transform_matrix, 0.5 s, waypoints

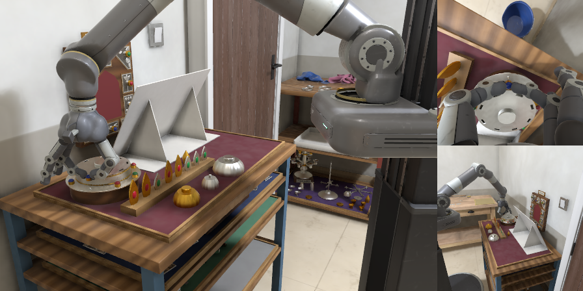R 725 1 91, 6 -1 -100, 99 -9 6, 8, tips 0 -19 158, 30 95 176, 0 12 161, -30 94 177. Base. Camera 380 871 486, 2 -94 -34, -100 -2 0
matrix: 0.094 0.994 0.061 0.725 0.996 -0.094 -0.009 0.001 -0.003 0.062 -0.998 0.091; gripper: 0.008; thumb: 0.000 -0.019 0.158; index: 0.030 0.095 0.176; middle: 0.000 0.012 0.161; ring: -0.030 0.094 0.177
base: 0.000 0.000 0.000

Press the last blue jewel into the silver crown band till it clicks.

matrix: 0.103 0.993 0.061 0.725 0.995 -0.102 -0.010 0.001 -0.004 0.062 -0.998 0.073; gripper: 0.000; thumb: 0.000 -0.013 0.155; middle: 0.000 0.002 0.155; ring: -0.030 0.095 0.176
